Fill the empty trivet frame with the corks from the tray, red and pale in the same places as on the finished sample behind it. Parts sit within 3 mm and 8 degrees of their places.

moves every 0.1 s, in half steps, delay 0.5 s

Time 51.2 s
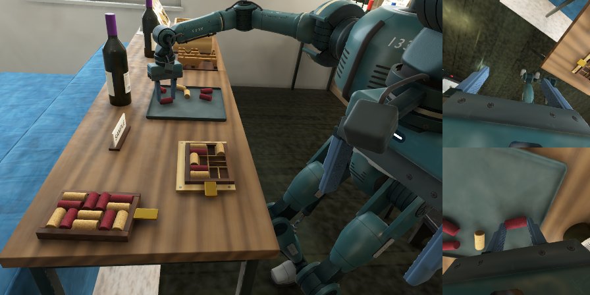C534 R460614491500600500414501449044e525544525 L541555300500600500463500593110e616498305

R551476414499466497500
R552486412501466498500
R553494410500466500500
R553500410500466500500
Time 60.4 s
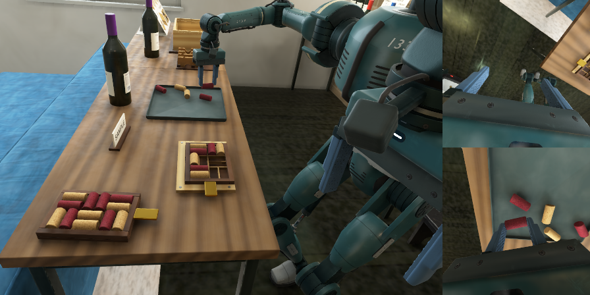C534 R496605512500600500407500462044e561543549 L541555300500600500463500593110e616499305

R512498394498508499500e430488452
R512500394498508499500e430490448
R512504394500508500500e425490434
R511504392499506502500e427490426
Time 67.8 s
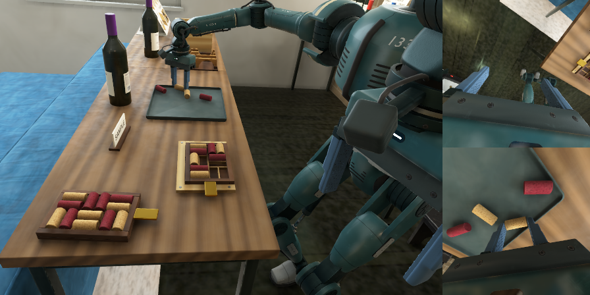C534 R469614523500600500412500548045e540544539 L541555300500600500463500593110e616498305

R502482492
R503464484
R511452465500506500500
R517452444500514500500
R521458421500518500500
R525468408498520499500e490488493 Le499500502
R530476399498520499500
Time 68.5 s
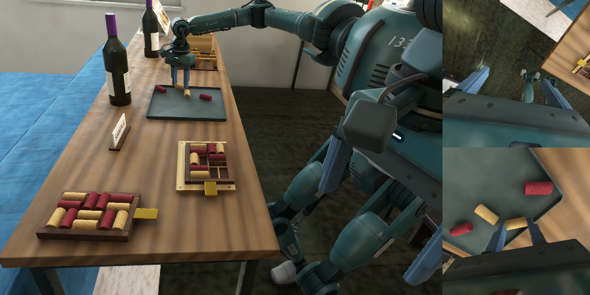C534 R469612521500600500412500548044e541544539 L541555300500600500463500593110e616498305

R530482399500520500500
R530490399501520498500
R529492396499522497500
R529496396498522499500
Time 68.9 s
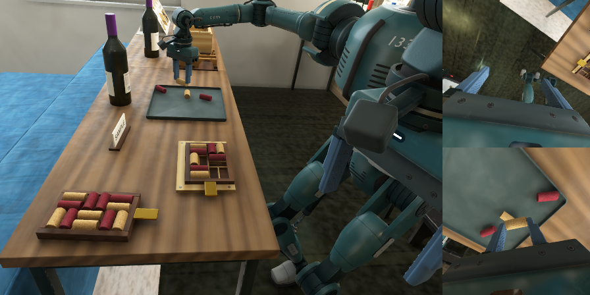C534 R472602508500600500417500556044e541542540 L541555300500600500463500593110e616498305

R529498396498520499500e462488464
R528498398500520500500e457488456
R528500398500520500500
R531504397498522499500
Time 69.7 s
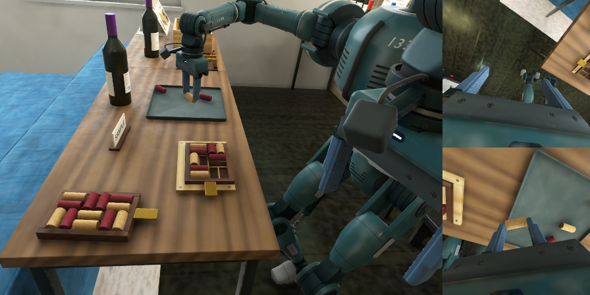C534 R485598465500600500438500579044e528539529 L541555300500600500463500593110e616498305

R528508398498522499500e466494421
R530510399498520499500
R530514399500520500500
R528512398499520502500
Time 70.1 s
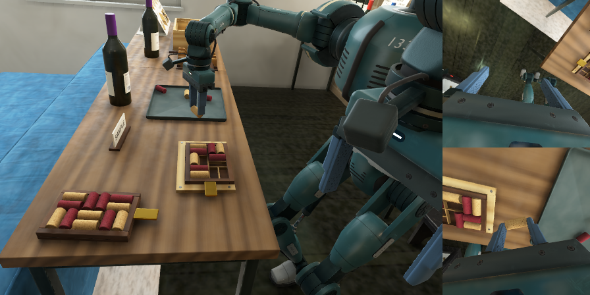C534 R491600443500600500451500587044e518539516 L541555300500600500463500593110e616498306

R529514401499520502500
R526514406500520500500
R524514416500522500500
R519510434497522501500
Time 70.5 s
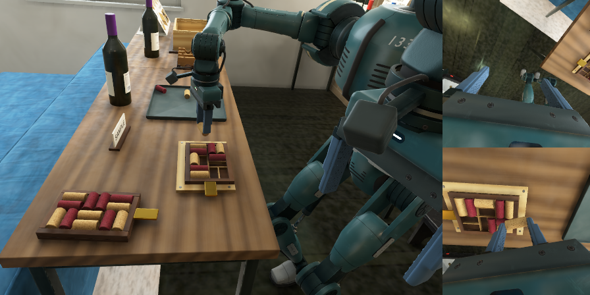C534 R497602421501600500465500594044e510538498 L541555300501600500463500593110e616498305

R515508452497518501500
R508504475500510500500
R503502490500504500500
hold
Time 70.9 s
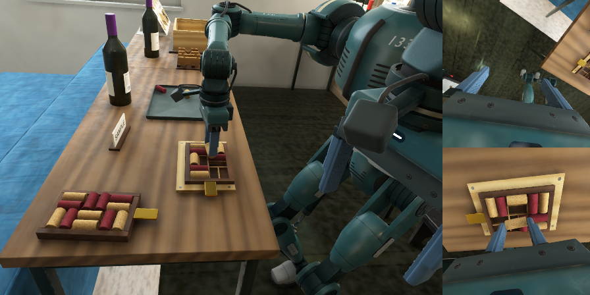C534 R503605401500600500479500598044e507540478 L541555300500600500463500593110e616498305

hold
R499500502
hold
R499500502
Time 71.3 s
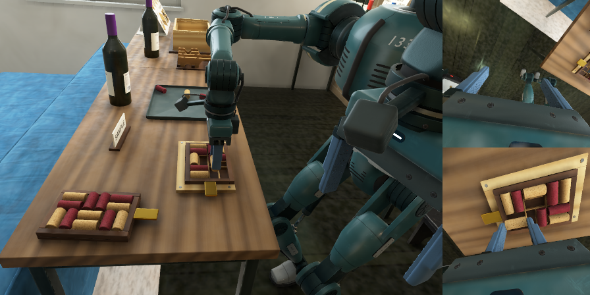C534 R505606392500600500490500600044e507542467 L541555300500600500463500593110e616498305

R499500502
R499500502
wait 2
R500512500
R500524500
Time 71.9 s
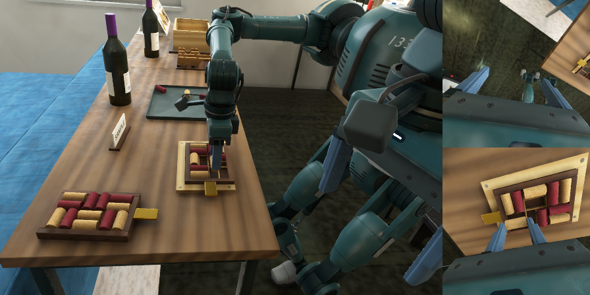C534 R505606392500600499490501600044e507542467 L541555300500600500463500593110e616498305

R500528500
R500524500
R500520500
R500516500500502500511
hold
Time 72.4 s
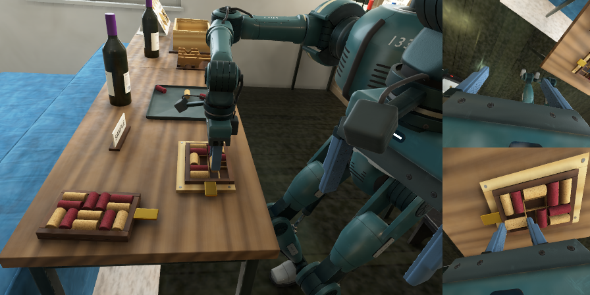C534 R505608392500600500490500600044e507542468 L541555300500600500463500593110e616498305

R500504500
hold
R500500500
hold
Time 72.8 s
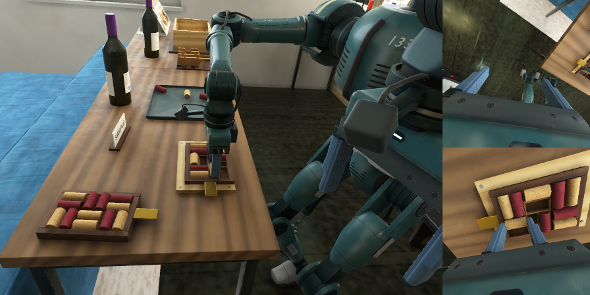C534 R505613392500600500490500600046e507545467 L541555300500600500463500593110e616498305

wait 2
R496482509e498484508
R490466520500502500500e497474521
R483462539500512500500
R477468556500524500500
R470472565500534500500
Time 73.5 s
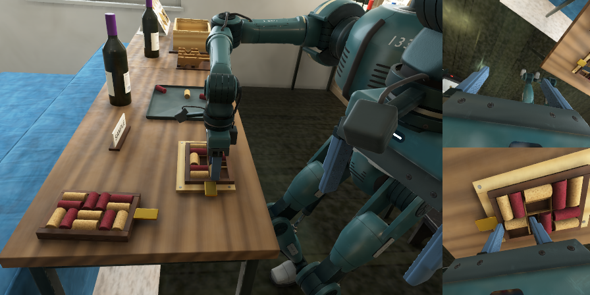C534 R505613392500600500491500600055e507546467 L541555300500600500463500593110e616498305

R468478569500536500500
R468486569501538498500
R468490569501538498500
R467492571500538500500
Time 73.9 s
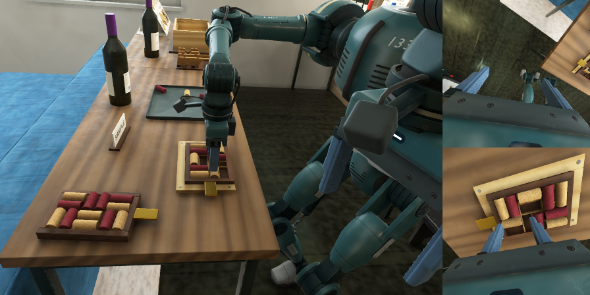C534 R503608397500600500494500600055e507542472 L541555300500600500463500593110e616498305

R469492572500538500500
R469494572500538500500
R467496571500538500500
R467498571500538500500
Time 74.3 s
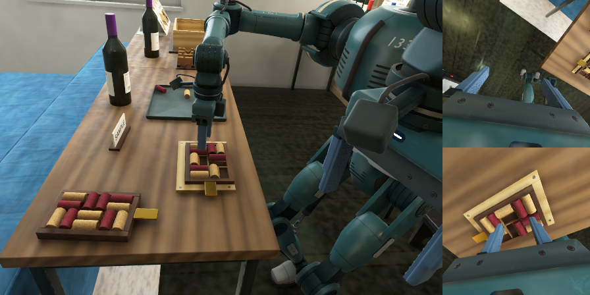C534 R497603411500600499520501598055e507539486 L541555300500600500463500593110e616498305

R467500571501538498500
R469500572501538498500e522492546
R469500572502538501500e520494541
R467500571502540501500
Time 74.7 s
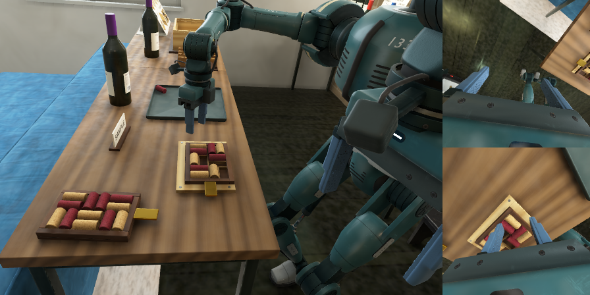C534 R490602426500600499547501588055e510539499 L541555300500600500463500593110e616498305

R467502571500540500500
R469504572500538500500
R468502569500538500500
R467504571500538500500
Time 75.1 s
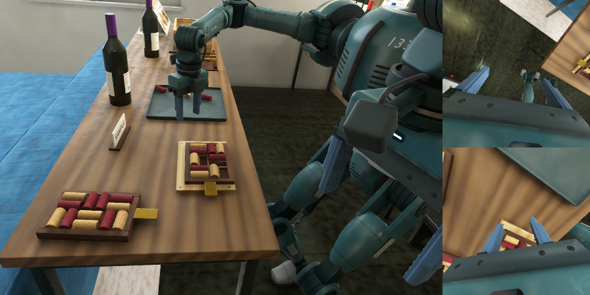C534 R483602441500600499570500572055e515539510 L541555300500600500463500593110e616498305

R469506572500538500500
R469506572500538500500
R467504571500538500500
R467504571502538501500
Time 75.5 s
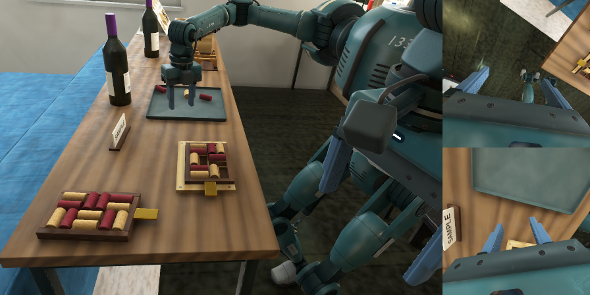C534 R477602456500600500587500549055e520539518 L541555300500600500463500593110e616498305

R468506569502538501500
R469508572500538500500
R469510572500538500500
R468510569500538500500
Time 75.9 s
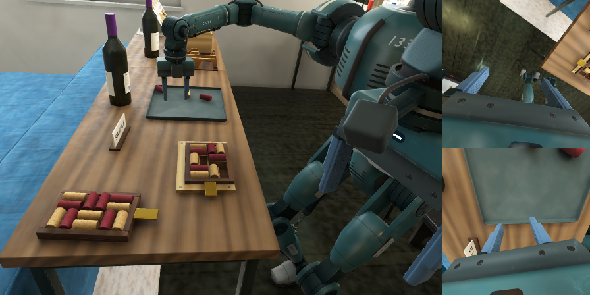C534 R470603471500600499597500523055e524540524 L541555300500600500463500593110e616498305

R468510569500538500500e502496501 Le499500502
R468510569502538501500
R468510569502538501500
R471512564500538500500
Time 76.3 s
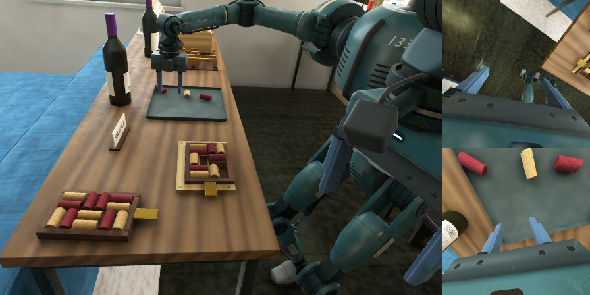C534 R463604486500600500600500495055e527541527 L541555300500600500463500593110e616498305

R474512558500538500500
R480508546502538501500
R485506535502536501500
R491504518499522502500
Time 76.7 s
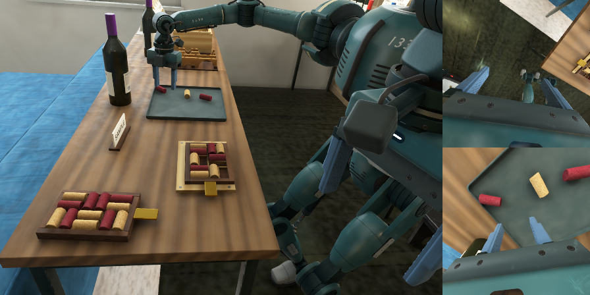C534 R457606501500600500594500467055e527541528 L541555300500600500463500593110e616498306

hold
R499500502
hold
R500502500
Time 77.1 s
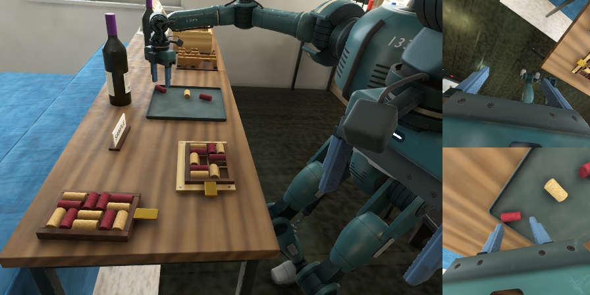C534 R451608514500600500581500442055e525543525 L541555300500600500463500593110e616498306

R501512498
R503524499
R501526498
R501520498
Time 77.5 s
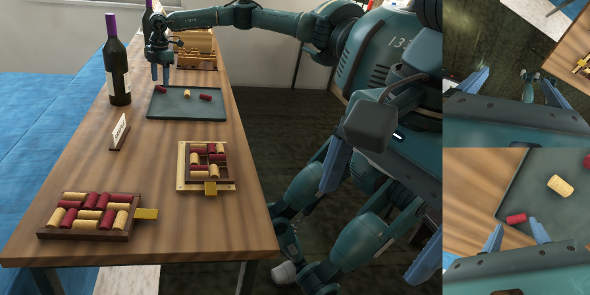C534 R450609516500600500575500434055e525543525 L541555300500600500463500593110e616498306

hold
R500502500
hold
R500502500500500500486
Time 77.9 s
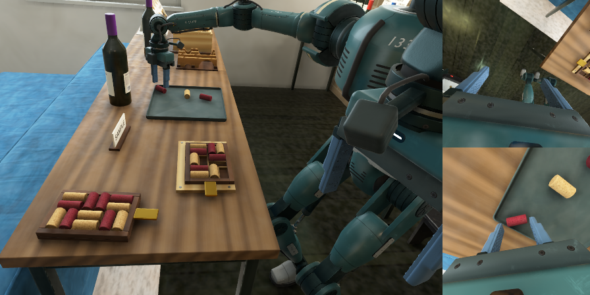C534 R450611516500600500575500434055e525544525 L541555300500600500463500593110e616498306

hold
hold
hold
hold
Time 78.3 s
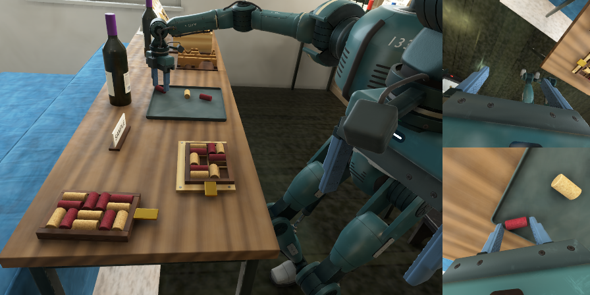C534 R451614516500600500575500434055e524545525 L541555300500600500463500593110e616498306

R500500500500500500496
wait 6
R504482493
R508462484500498500500
R516452468500488500500
R526456452501476498500
R532464440501466498500
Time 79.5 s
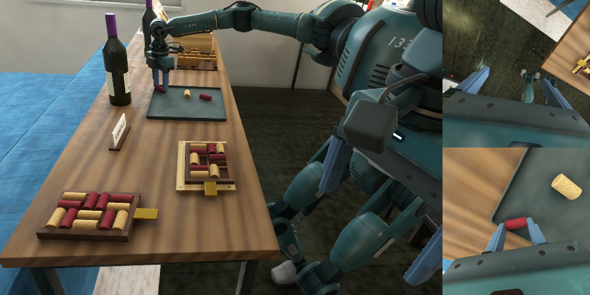C534 R451614516500600500575500434044e524545525 L541555300500600500463500593110e616498306

R533470434500462500500
R534478430500462500500
R534484430500462500500
R535490428498462499500
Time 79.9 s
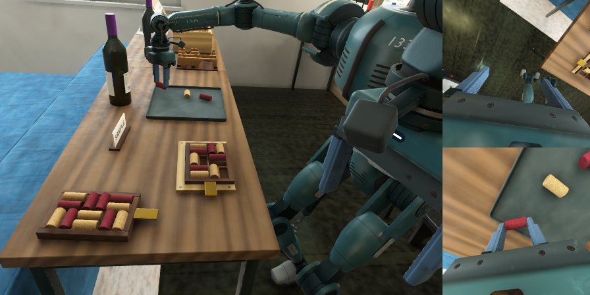C534 R452608512499600500578501437044e526543527 L541555300500600500463500593110e616498306

R535492428499462497500e496490494
R535492428501462498500
R535494428500462500500
R537496429500462500500
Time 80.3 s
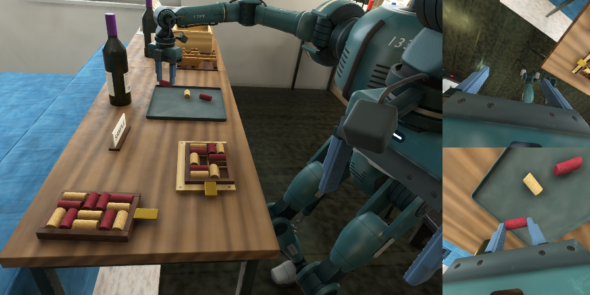C534 R459601499499600501591501459044e528541529 L541555300500600500463500593110e616498306

R537498429498462499500
R535500428498462499500
R535500428500462500500
R535500428500462500500
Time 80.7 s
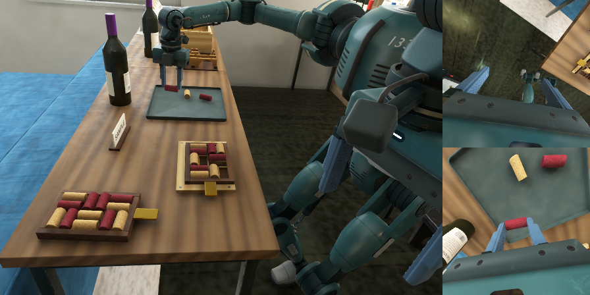C534 R466599484499600501599501486044e527539528 L541555300500600500463500593110e616498306

R535502428500462500500e477492466
R535504428500462500500
R535502428500462500500
R535502428498462499500
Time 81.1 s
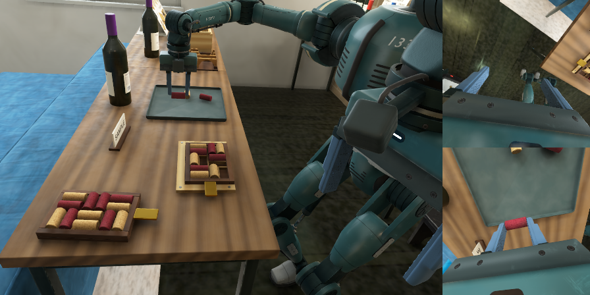C534 R474599468499600500599501514044e525539525 L541555300500600500463500593110e616498306

R535504428498460499500
R535506428500462500500
R535506428500462500500
R535508428500462500500
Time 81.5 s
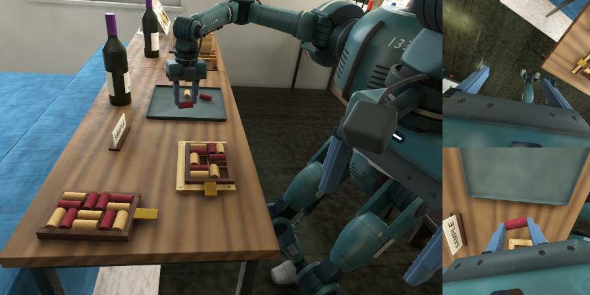C534 R482599453499600500591501541044e520538518 L541555300501600500463500593110e616498306

R535508428500462500500e479496443
R537508429500462500500
R535508428500462500500
R535510428500462500500
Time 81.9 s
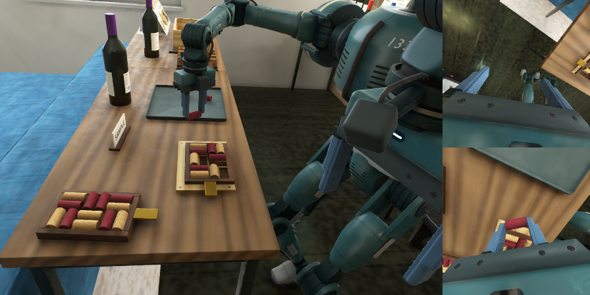C534 R489600438499600500576501565044e514538509 L541555300500600500463500593110e616498306

R535510428498462499500
R537510429498462499500
R534510430500462500500
R532510435499462502500
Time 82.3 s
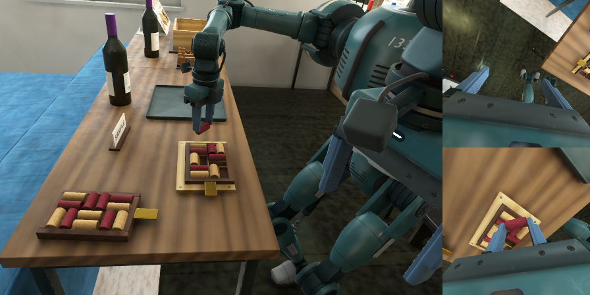C534 R497601423500600500554500584044e510538497 L541555300500600500463500593110e616498306

R528510443499462502500
R523510453500462500500
R517508466500464500500
R509504482498478499500
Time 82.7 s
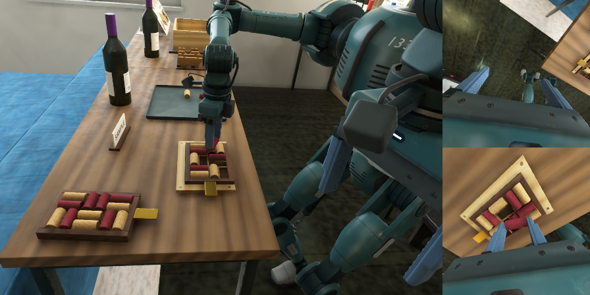C534 R504603408500600500529500596044e507539483 L541555300500600500463500593110e616498306

hold
hold
R500500500
R500502500
